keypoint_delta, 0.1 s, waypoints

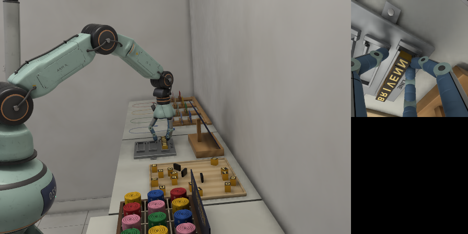R -71 490 1534, 0 100 0, 100 0 7, 26, tips 0 -46 147, 9 4 146, -5 5 146. Base. Camera 1326, -2 25 97, 100 6 0

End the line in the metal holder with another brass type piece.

R499501501517499501484499499t500504501i497497500m500496500 B500500500
